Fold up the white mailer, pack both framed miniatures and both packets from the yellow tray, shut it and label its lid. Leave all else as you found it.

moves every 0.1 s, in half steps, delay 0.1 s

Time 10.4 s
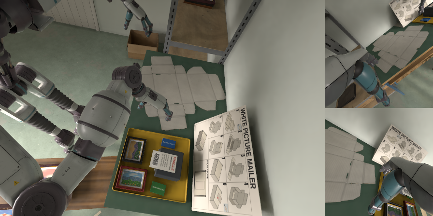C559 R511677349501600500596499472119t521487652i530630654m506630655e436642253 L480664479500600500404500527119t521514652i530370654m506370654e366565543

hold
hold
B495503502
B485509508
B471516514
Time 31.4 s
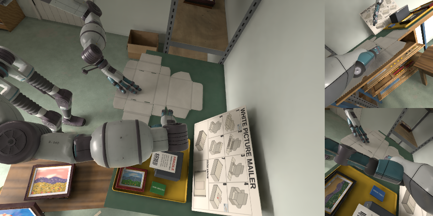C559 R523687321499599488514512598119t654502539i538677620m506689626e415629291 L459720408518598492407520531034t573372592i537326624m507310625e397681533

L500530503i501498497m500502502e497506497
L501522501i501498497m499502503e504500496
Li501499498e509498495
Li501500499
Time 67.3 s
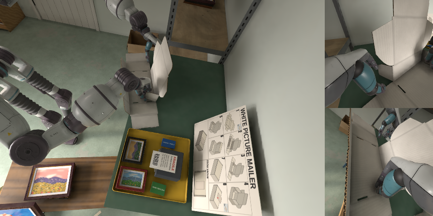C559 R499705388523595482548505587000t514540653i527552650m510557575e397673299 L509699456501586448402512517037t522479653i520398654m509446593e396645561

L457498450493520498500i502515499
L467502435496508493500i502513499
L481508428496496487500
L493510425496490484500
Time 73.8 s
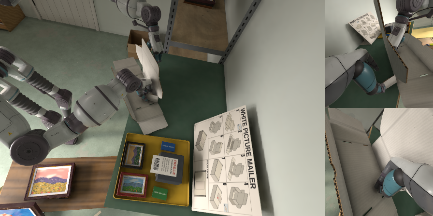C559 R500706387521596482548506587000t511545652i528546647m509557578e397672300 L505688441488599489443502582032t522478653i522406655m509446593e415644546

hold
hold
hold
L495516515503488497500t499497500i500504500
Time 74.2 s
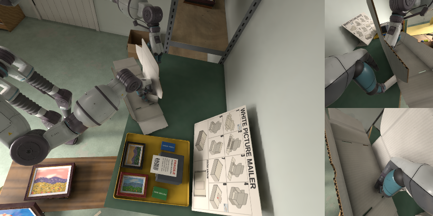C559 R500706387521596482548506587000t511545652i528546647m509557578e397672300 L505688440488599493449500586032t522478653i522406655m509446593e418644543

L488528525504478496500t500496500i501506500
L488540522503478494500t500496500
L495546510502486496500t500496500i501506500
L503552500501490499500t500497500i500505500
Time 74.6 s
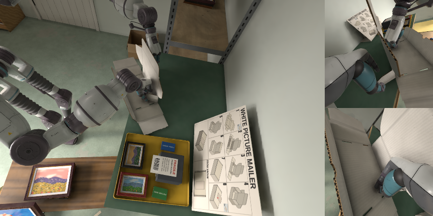C559 R500706387521596482548506587000t511545652i528546647m509557578e397672300 L503693444492600494439500579026t522475653i522411655m509446593e414644548

L504548499501492499500t500497500i500505500e494510503
L504532499t500497500i501505500
Lt500496500i501505500
Lt500496500i501505500
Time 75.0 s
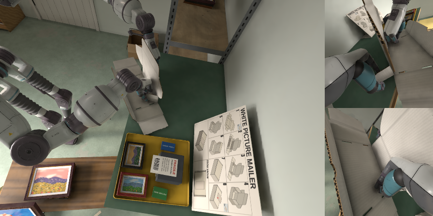C559 R500706387521596482548506587000t511545652i528546647m509557578e397672300 L503700443493600494435500576019t522471653i523418655m509446593e412646548

Lt500496500i500505500
Lt499496500i500505500
Lt499496500i500505500
Lt500496500i501505500
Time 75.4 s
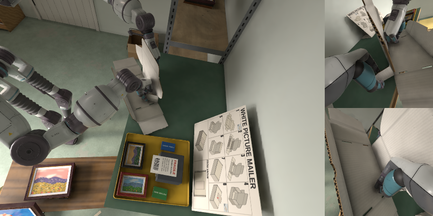C559 R500706387521596482548506587000t511545652i528546647m509557578e397672300 L503700443494600494435500576011t521466653i524424655m509446593e412646548

Lt500496500i501505500
Lt500496500i500505500
Lt500496500i500505500
Lt500496500i501505500
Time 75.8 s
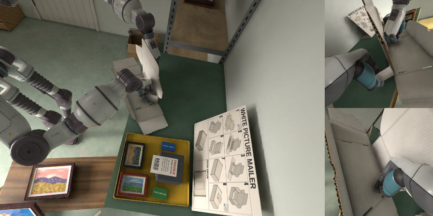C559 R500706387521596482548506587000t511545652i528546647m509557578e397672300 L503700443494600494435500576003t521461653i524430655m509446593e412646548

Lt500495500i501505500
Lt500495500
Lt500495500
Lt500495500
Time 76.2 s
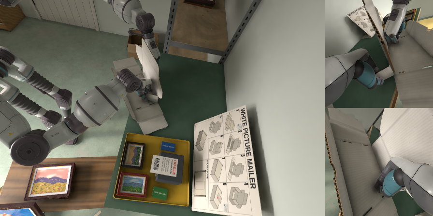C559 R500706387521596482548506587000t511545652i528546647m509557578e397672300 L503700443494600494435500576000t521456653i525434655m509446593e412646548

Lt501488496i502514495m500500498
Lt503475490i505528488m500501496
Lt505465483i508539479
Li508537480m500500496
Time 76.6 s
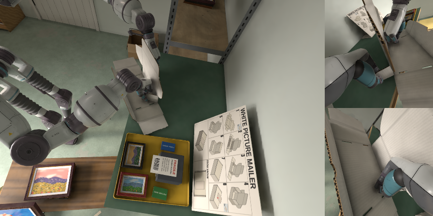C559 R500706387521596482548506587000t511545652i528546647m509557578e397672300 L503700443494600494435500576000t522453653i525436655m509446590e412646548

R500526503 Lt505464483i508538479m500500496
R501520501 Lm500500496
R500516500 Lm500500496
R501512499 L504504502
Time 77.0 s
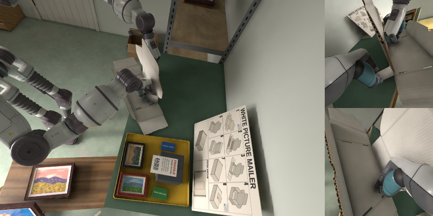C559 R500706387521596482548506587000t511545652i528547648m509557578e397672300 L503700443494600494435500576000t522453653i525437655m509446586e412646548

R501510501 L515504502500502500500m500500496
R500512503 L528504504500504500500
R498512504t510513497 L535504503501506501500m500500497
R497512503t510513497 L537504502501506501500m500499498
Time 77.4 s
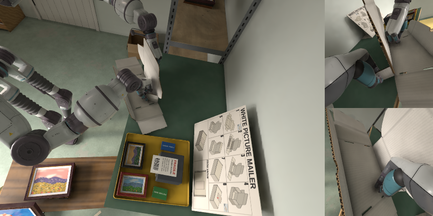C559 R500706387521596482548506587000t512547652i528548649m509557578e397672300 L507700444494600494436501577000t522453653i525437655m509446581e413647547

R494512503 L538502500501506499500
L537502499501504499500m500498498
R494514503i500502501 L536502497501504499500
L537502496500506500500
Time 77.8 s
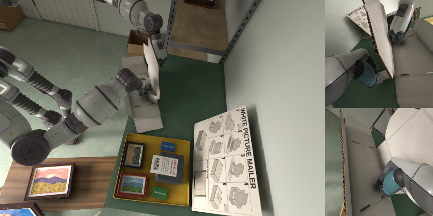C559 R500706388521596483548505587000t513548651i528550649m509557578e397673300 L514700444494600495439500579000t521453653i525437655m509444579e417647542

R494514503 L536502494500506500500
R494514503 L537502493501506499500
R494514503 L536502492501504499500
R494514503 L536502492501504499500
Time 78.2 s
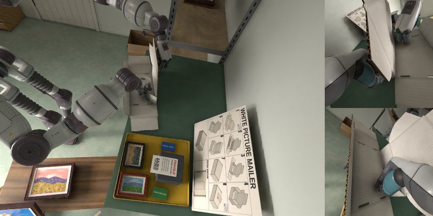C559 R499706389521596483548505587000t513549651i528550649m509557578e397673300 L521701442494600495443500582000t521453653i525437655m509444578e422648537

R494514503 L534502490501506499500
R494514503 L535502487501506499500e524492470
R494514503 L535500487500504500500
R494514503 L532498487500504500500
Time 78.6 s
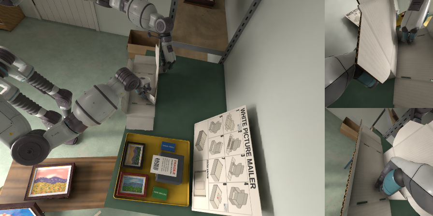C559 R498705389521596483548505587000t513549651i528550649m509556578e397673300 L528700440494600496446500584000t521453653i525437655m509444578e428647529

L520502492
L510500496501502499500
hold
hold
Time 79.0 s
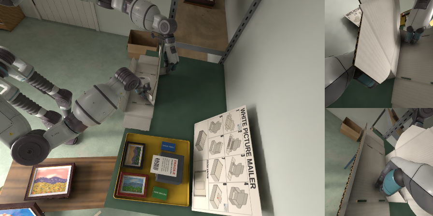C559 R498706389521596483548505587000t513549651i528550649m509556578e397673300 L531701438494600496447500585000t521453653i525437655m509444578e430647526

R499504499 L500502500
R500496497t509502499i498510504m500499504 L500504500
R502486496500498500500t509488501i496527506m499499507 L499504501
R502480496t507478502i494541506m499498510 L497506500
R499486496500498500500t507479503i495534505m500500508
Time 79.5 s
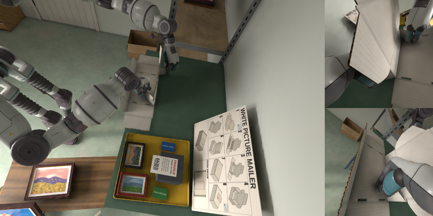C559 R498705389521596483548505588000t513548651i527553650m509555582e397672299 L531701439494600496447500585000t520453653i525437655m509444578e429647526

R496496493t502487501i497516500m500500504
R495502488i499504499m500500503
R495502488m500500503
R493502490
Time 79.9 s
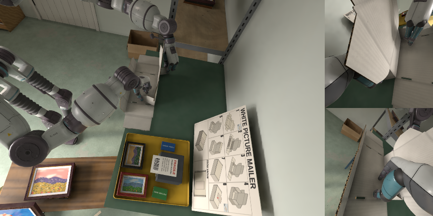C559 R497702388521596483547505588024t521527653i522588655m509555590e397672298 L531701439494600496447500585000t520453652i525437655m509444578e429647526

R493500490m500500502
R493502487
R493502487
R492502485
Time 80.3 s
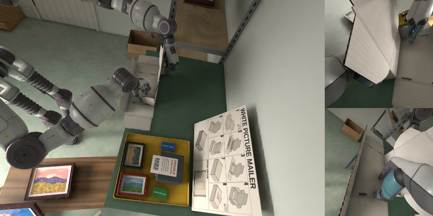C559 R496702385521596483547505588025t521526653i522589655m509554593e395671296 L531701438494600496447500585000t520453652i525437655m509444578e429647526

R494500484 Lt508465483
R494502484
R493502487
R495502491
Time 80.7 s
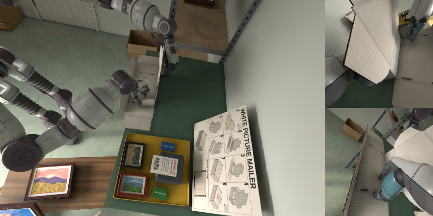C559 R495702382521596483547505588025t521526653i522589655m509554593e393671294 L531702439494600496447500585000t520452652i525437655m509444578e429647526

hold
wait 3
R500500500
R499498501
R497496500
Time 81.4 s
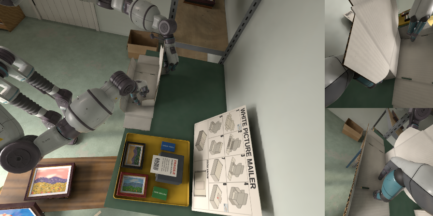C559 R494703381521596483547505588025t521526653i522589655m509554593e392671293 L531702439494600496447500585000t520452652i525437655m509444578e429647526

hold
R500500500
hold
Rt500501500
R499500484500490500500t500505500i500497500
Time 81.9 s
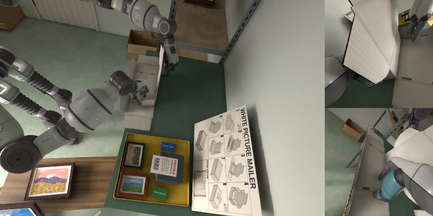C559 R494702381521596483547505588025t521526653i522589655m509554593e392671293 L531702438494600496447500585000t520452652i525437655m509444578e429647526

R497500464500478500500i500496500
R509500457500476500500t500505500i500496500
R526504466501482501500t500504500i500496500
R530506486t500504500i500496500 Lt509465483i508537480
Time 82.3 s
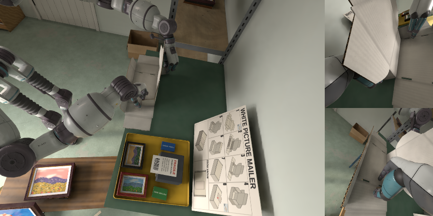C559 R495702375523596486535505593018t521532653i522586655m509554593e391669289 L531702438494600496447500585000t520452652i525437655m509444578e429647526

R521508505500500500500t500504500i500496500
R508506515500504500500t500504500i500495500
R501502513500504500500t500504500i500495500
R501500510500504500500t500504500i501495500
